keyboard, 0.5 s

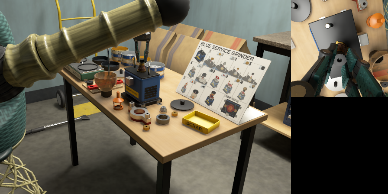R -8 392 1314, 1 100 0, -100 1 -1, 20. Base. Camera 611, 1 41 91, 100 -2 0

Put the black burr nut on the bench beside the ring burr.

> r6 q2 x4
